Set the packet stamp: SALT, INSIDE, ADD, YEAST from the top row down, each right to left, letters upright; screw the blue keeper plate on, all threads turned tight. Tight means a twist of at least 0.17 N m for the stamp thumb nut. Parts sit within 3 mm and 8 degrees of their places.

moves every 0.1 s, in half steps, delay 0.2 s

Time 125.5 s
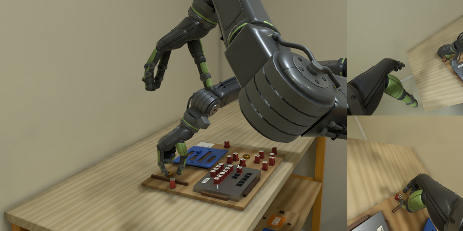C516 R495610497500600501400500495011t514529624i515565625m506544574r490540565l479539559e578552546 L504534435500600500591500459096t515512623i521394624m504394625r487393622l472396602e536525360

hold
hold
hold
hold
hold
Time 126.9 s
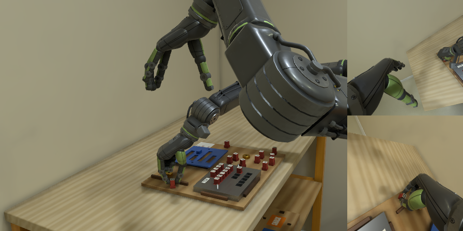C516 R495616496500600501400500495004t515533624i515561626m506544574r490540565l479539559e578555545 L505534435500600500591500459096t515512623i521394624m504394625r487393622l472396602e536525360

Rt501510496i502490496m500500497r500500497l500500497
Rt501511497i502489497l501500497
R502496500m500500497r500500497
R502490500m500500497r500500497l501501497
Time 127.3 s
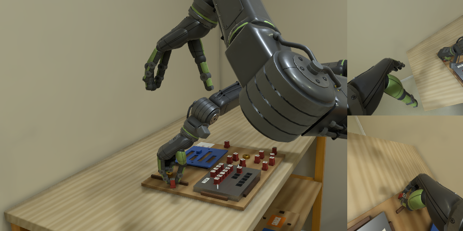C516 R495616496500600501400500495001t515535624i516559625m506544573r490540564l479539558e578555545 L505534435500600500591500459096t515512623i521394624m504394625r487393622l472396602e536525360

R504480501m500500497
R509460503500502502500m500500497r499500497
R517446503498504502500m500500497r499500497l500500498e509470517
R542454509493514505500e525474536
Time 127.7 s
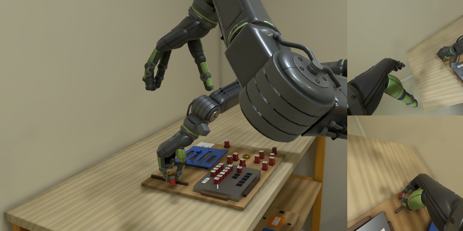C516 R495612496499600501400499495001t515535624i516558625m506544569r490540560l479540554e578553546 L504534435500600500591500459096t515512623i521394624m504394625r487393622l472396602e536525360

R573470514490524510500m500500497r500501498l500500498
R601482519487532517500
R623496521485540519500t502510497m500500497r500501499l500501499
R632500522485542521500
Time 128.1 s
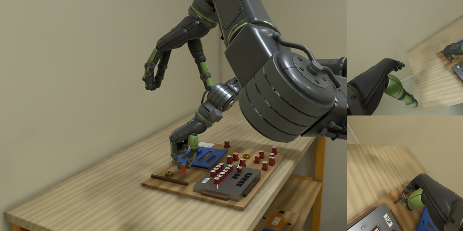C516 R506605498493600496401493509001t515535624i516558625m506544566r490540558l479540552e584550553 L505534435500600500591500459096t515512623i521394624m504394625r487393622l472396602e536525360

R631500520488542522500m500501498r500501499l500501499e556534541
R616500516492538522500e539530524
R598506514493532517500e526534510
R564518507496522511500r499501499l500501500
